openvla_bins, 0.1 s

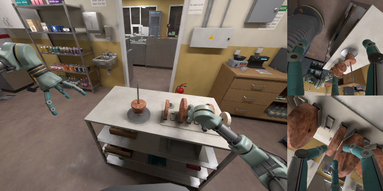R 334 125 702, 24 16 96, -96 -12 26, 46, tips 0 -31 146, 27 15 147, -27 16 147. L -375 23 520, 37 75 54, -63 -22 74, 142, tips 0 82 147, 71 -41 147, -71 -41 147. Base. Camera 649, 0 -82 -57

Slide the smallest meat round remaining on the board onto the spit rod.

129 129 137 128 128 128 83 128 128 128 128 128 128 128 128 128 128 128 128 128 128 128 255 128 128 128 128 128 128 128 128 128 128 128 128
